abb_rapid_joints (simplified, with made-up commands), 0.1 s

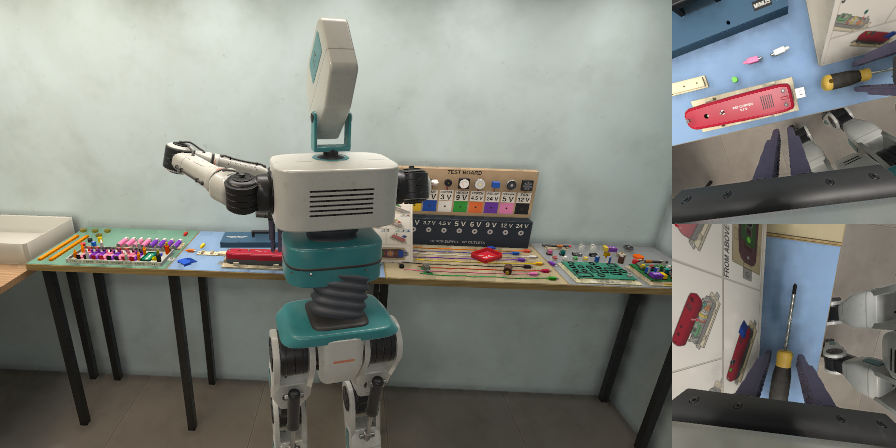R joints 71 30 -93 119 -110 88 17, 332 -78 15, 0 -1 -100, -96 30 0, 46. L joints 102 39 -108 130 91 -76 69, 320 130 100, 0 0 -100, -35 -94 0, 14. Torso joints 381. Base. Camera -1049 264 712, 91 -23 -35, -24 -97 2
T_ROB_R: MoveAbsJ [71.3,29.5,-93.0,118.8,-110.1,87.6,17.4], v10, fine, tool0;
T_ROB_R: g_MoveTo 46.5;
T_ROB_L: MoveAbsJ [102.1,38.5,-108.4,129.8,90.7,-75.9,69.1], v10, fine, tool0;
T_ROB_L: g_MoveTo 13.7;
Set_torso [380.9];
Set_base [0.0,0.0,0.0];

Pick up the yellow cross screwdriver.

T_ROB_R: MoveAbsJ [71.2,29.7,-92.9,118.8,-110.0,87.3,17.2], v10, fine, tool0;
T_ROB_R: g_MoveTo 6.5;
